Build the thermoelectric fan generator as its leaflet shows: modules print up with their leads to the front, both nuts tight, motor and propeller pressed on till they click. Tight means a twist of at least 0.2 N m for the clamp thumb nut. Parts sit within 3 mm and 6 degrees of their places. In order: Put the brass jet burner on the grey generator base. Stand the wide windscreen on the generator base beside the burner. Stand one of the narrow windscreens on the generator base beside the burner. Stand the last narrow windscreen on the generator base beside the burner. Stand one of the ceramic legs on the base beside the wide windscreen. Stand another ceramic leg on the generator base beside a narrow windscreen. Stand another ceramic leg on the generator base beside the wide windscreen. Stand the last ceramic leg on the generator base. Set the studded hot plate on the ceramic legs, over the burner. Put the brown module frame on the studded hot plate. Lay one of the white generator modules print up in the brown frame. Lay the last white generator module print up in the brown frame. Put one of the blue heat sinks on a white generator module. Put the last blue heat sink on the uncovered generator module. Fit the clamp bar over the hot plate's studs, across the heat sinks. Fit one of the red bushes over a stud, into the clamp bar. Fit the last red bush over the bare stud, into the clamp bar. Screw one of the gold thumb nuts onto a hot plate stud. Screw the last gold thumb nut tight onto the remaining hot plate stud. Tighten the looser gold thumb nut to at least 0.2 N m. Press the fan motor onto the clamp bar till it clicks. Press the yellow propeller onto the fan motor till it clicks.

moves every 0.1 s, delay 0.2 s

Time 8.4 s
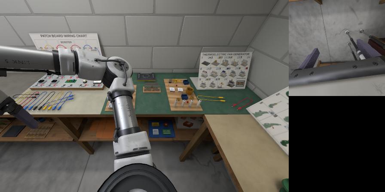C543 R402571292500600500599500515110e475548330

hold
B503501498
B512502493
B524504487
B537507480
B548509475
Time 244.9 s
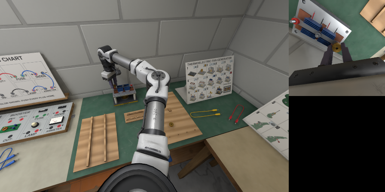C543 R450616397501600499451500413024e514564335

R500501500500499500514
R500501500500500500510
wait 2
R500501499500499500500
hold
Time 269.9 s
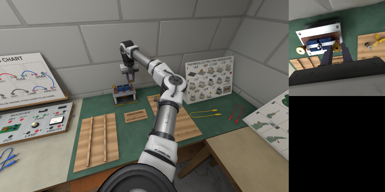C543 R479612405500600500595500532025e529567332

R500506499
R500506500
R500506500
R500506500
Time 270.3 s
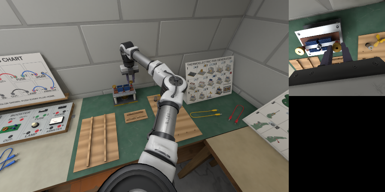C543 R479614405500600500595500532025e530568332

R500505500
hold
hold
R500500500500522500500
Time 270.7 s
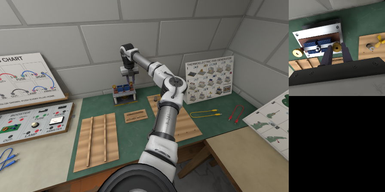C543 R479616405500600500595500532025e530569332

R500500500500544500500
R500500500500555500500
R500500500500556500500
R500500500500557500500
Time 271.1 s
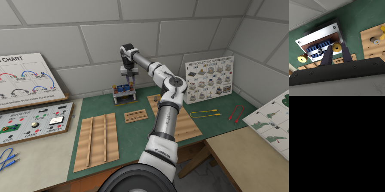C543 R479616405500600500600500493025e530568331

R500500500500556501500e501503500
R500500500500556501500
R500500500500556500500
R500500500500556500500
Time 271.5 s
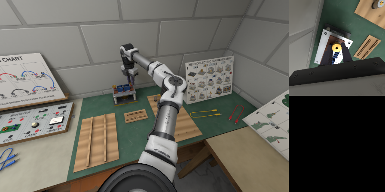C543 R479616405500600500564500423025e530568332

R500500500500556500500
R500500500500556500500
R500500500500553500500
R500500500500534500500
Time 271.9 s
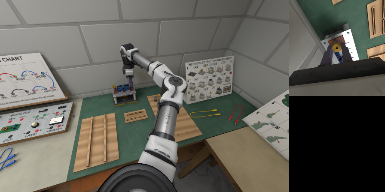C543 R479616405500600500490500401025e530567331

R500500500500514500500
hold
hold
R500500500500500500514
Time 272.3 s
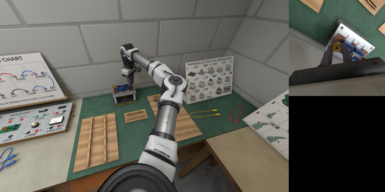C543 R479616405500600500451500413025e530567331

R500500500500500500510
hold
hold
R500500500500497500500
R500500500500480500500
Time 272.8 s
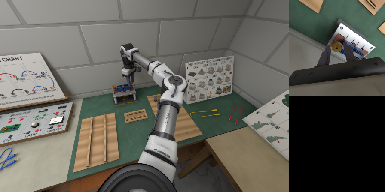C543 R479616405500600500451500413035e530567331

R500500500500461500500
R500500499500451500500
R500500499500449500500
R500500500500449500500
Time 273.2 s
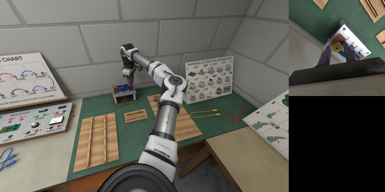C543 R479616405500600500494500400035e530567331

R500500500500449500500
R500500500500449500500
R500500500500449500500
R500500500500450500500
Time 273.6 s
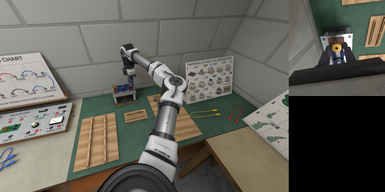C543 R479616405500600500555500416035e530568331

R500500500500450500500
R500500500500449499500
R500500500500449499500
R500500500500449500500
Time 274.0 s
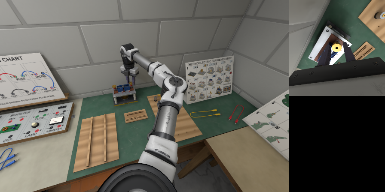C543 R479616405500600500596500473035e530568331

R500500500500452500500
R500500500500469500500
R500500500500488500500
hold
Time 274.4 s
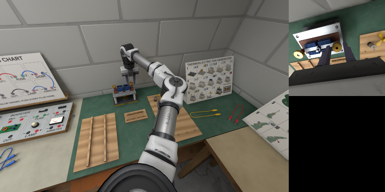C543 R479616405500600500591500541035e530568332

hold
R500500500500500500486
hold
hold
hold
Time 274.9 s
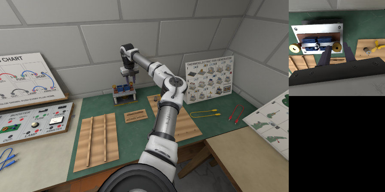C543 R479616405500600500589500545035e530569331

hold
hold
R500500500500504500500
R500500500500520500496
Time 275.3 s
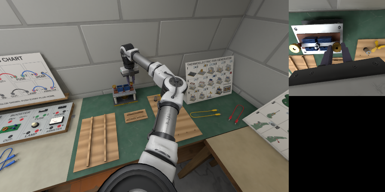C543 R479616405500600500590500544024e530569331

R500500500500539500500
R500500500500549500500
R500500500500551500500e500502500
R500500500500551500500
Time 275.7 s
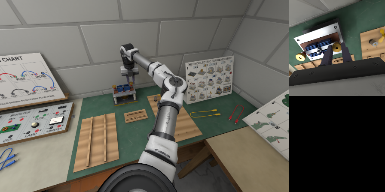C543 R479616405500600500600500501024e530568331

R500500500500551500500
R500500500500551500500
R500500500500551500500
R500500500500551500500
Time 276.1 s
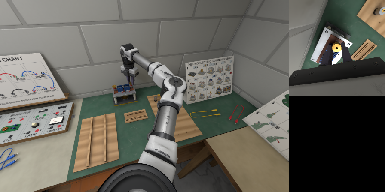C543 R479616405500600500575500434024e530568332

R500500500500551500500
R501500500500551500500
R501500500501551500500
R501500500501551500500
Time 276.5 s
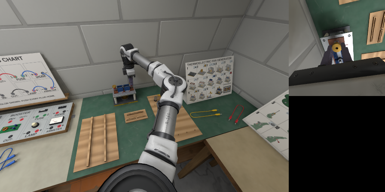C543 R479616405500600500503500400024e529567331

R500500500500547500500
R500500500500531500500
hold
hold
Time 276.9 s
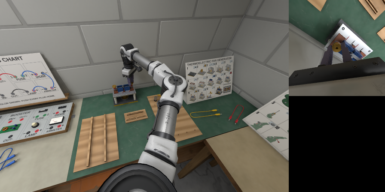C543 R479616405500600500451500413024e530567331

hold
R500500500500500500514
R500500500500500500510
hold
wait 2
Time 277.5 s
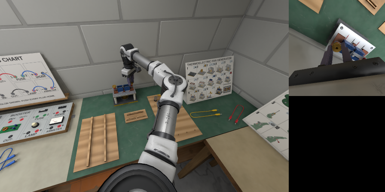C543 R479616405500600500451500413037e530567331

hold
R500500500500489500500
R500500499500470500500
R500500499500455500500
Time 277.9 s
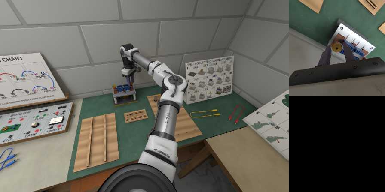C543 R479616405500600500460500408034e530567331

R500500500500450500500
R500500500500449500500
R500501500500449500500
R500500500500449500500
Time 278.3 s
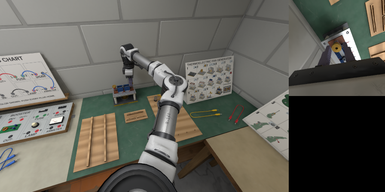C543 R479616405500600500521500402034e530567331

R500500500500449500500
R500500500500449500500
R500500500500449500500
R500500500500449499500
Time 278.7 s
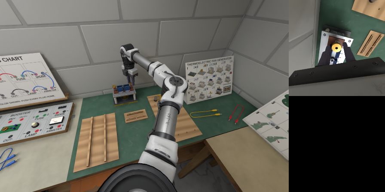C543 R479616405500600500581500441034e530568331

R500500500500449499500
R500500500500449500500
R500500500500449500500
R500500500500460500500
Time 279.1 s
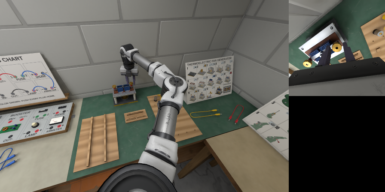C543 R479616405500600500600500510034e530568331

R500500500500479500500
hold
hold
hold
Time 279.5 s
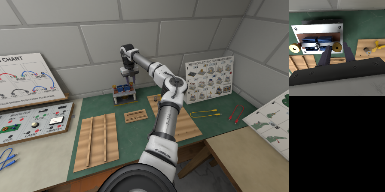C543 R479616405500600500589500545034e530569331

R500500500500500499486
hold
hold
hold
hold
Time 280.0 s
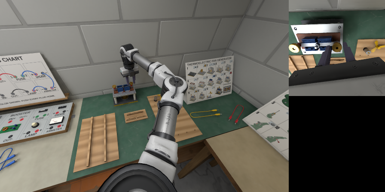C543 R479616405501600500589499545031e530568331

hold
R500500500500511501500
R500500500500531501500e500505501
R500500500500545500500
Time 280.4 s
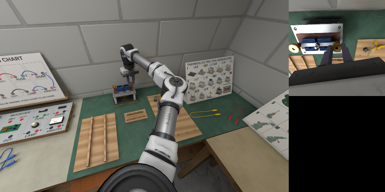C543 R479616405500600501591500540025e530568331

R500500500500550500500
R500500500500551501500
R500500500500551501500
R500500500500551500500
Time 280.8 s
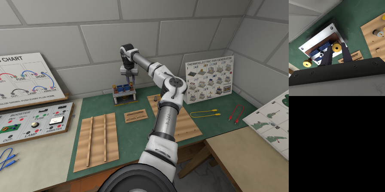C543 R479616405500600500597500474025e530569331

R500500500500551500500
R500500500500551500500
R500500500500551500500
R500500500500551500500
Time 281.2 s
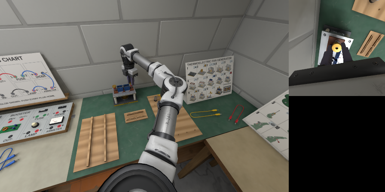C543 R479616405500600500555500417025e530568332

R501500500500551500500
R501500500500551500500
R501500500500551500500
R501500500500540500500
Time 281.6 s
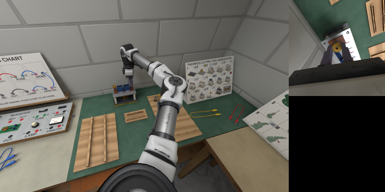C543 R479616405500600500486500401025e530567331

R501500500500521500500
hold
hold
R500500500500500500514
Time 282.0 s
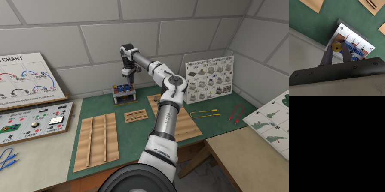C543 R479616405500600500451500413025e530567331

R500500500500500500509
hold
hold
hold
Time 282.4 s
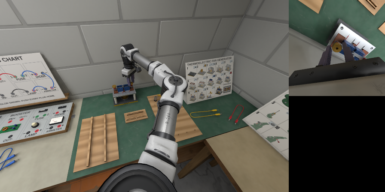C543 R479616405500600500451500413037e530567331

hold
R500500500500497500500
R500500500500480500500
R500500500500461500500
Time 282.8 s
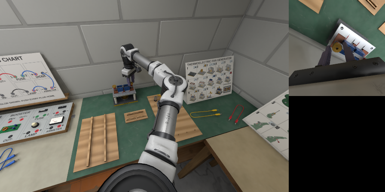C543 R479616405500600500452500412034e530567331

R499500499500451500500
R499500499500449500500
R500500500500449500500
R501500500500449500500
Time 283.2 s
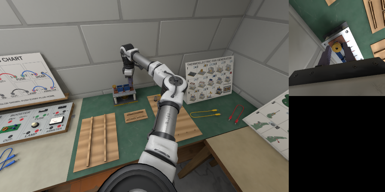C543 R479616405500600500521500402034e530567331

R500500500500450500500
R500499500500450500500
R500499500500449500500
R500500500500449500500
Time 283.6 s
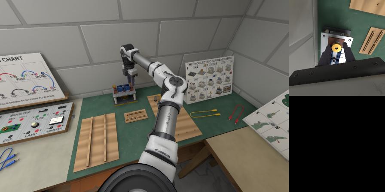C543 R479616405500600500580500441034e530568331

R500500500500449500500
R500500500500449500500
R500500500500449499500
R500500500500452499500
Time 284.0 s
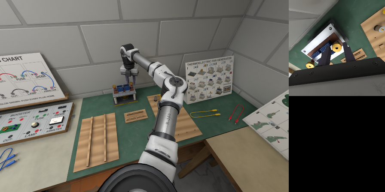C543 R479616405500600500600500500034e530568331

R500500500500469500500
hold
hold
R500500500500500500500
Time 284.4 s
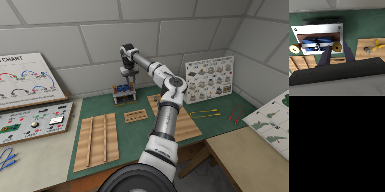C543 R479616405500600500590500544034e530569331

hold
hold
R500500500500500500486
hold
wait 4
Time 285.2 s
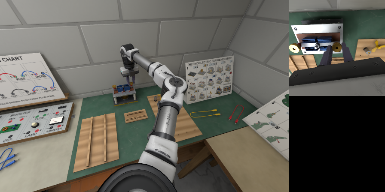C543 R479616405500600500590500545026e530569331

R500500500500504500500
R500500500500520500500
R500500500500539500500
R500500500500549500500e500502500
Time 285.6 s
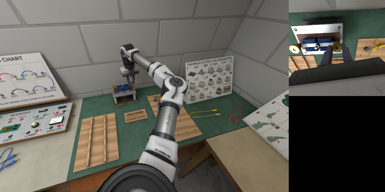C543 R479616405500600500594500534026e530568331

R500500500500551500500
R500500500500551500500
R500500500500551500500
R501500500500551500500
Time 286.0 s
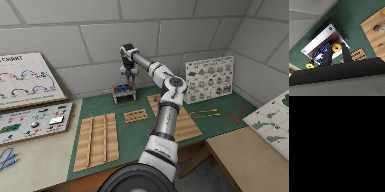C543 R479616405500600500590500457026e530569331

R501500500500551500500
R501500500500551500500
R501500500500551500500
R501500500500551500500
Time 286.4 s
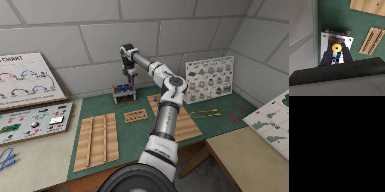C543 R479616405500600500538500408026e530568331

R501500500500551500500
R501500500500551500500
R501500500500547500500
R501500499500531500500
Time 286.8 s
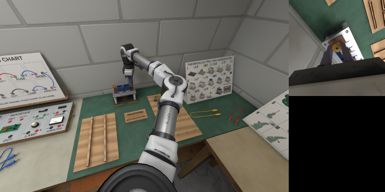C543 R479616405500600500476500403026e530567331

hold
hold
R501501500
R501501500500500500514
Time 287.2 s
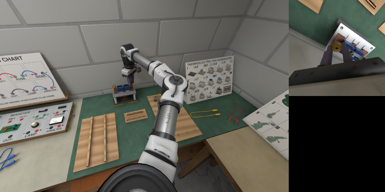C543 R479616405500600500450500413026e530566331

R501501500500500500509
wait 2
R500500500
hold
R500499500500496500500
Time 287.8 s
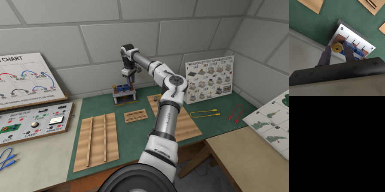C543 R480616405500600500450500413035e530567331

R500500500500479500500
R499500500500461500500
R499500500500451500500
R500499500500449500500
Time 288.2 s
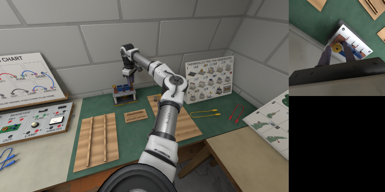C543 R479616405500600500485500401035e530567331

R500500500500449500500
R500500500500449500500
R500500500500449500500
R500500500500449500500
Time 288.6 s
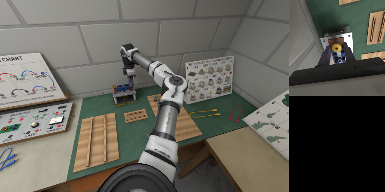C543 R479616405500600500555500416035e530567331

R500500500500449500500
R500500500500449500500
R500500500500449500500
R500500500500449499500
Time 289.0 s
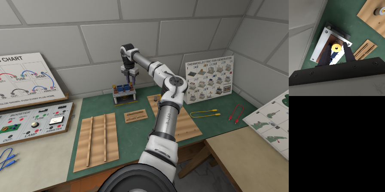C543 R479616405500600500594500465035e530568331

R500500500500449499500
R500500500500452500500
R500500500500469500500
hold
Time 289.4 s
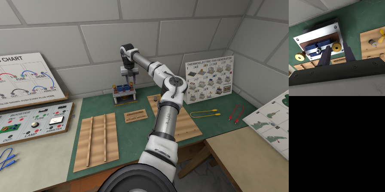C543 R479616405500600500594500535035e530568331

hold
hold
R500500500500500500486
hold
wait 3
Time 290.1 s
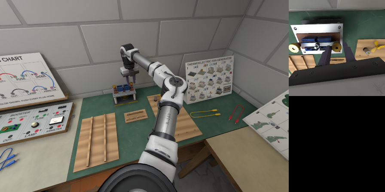C543 R479616405500600500589500545035e530568331

hold
hold
hold
R500500500500511500500e500503500
R500500500500530500500
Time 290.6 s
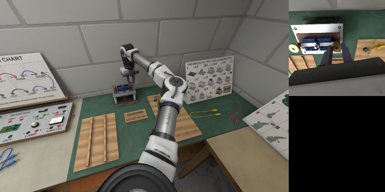C543 R479616405500600500589500545026e530568331

R500500500500545500500
R500500500500551500500
R500500500500551500500
R501500500500551500500
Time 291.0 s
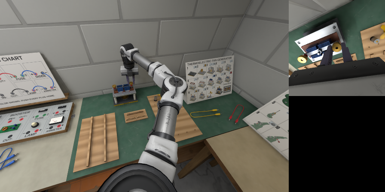C543 R479616405500600500600500492026e530568331

R501500500500551500500
R501500499500551500500
R500500499501551500500
R500501500501551500500
